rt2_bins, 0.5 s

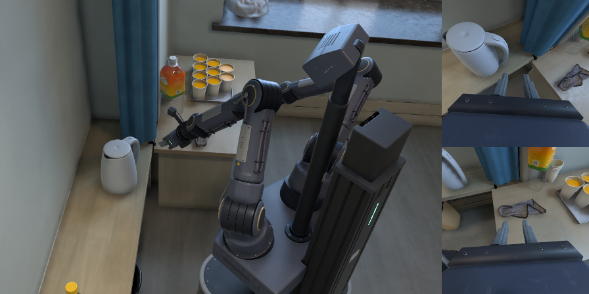R 517 -301 160, 65 45 -61, 57 -82 0, 30. L 536 77 205, 68 6 -73, 12 -99 3, 32. Camera -473 954 1403, 48 -56 -67, -71 -70 9

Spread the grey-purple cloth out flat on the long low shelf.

0 89 63 154 155 88 124 178 141 46 95 125 170 170 181
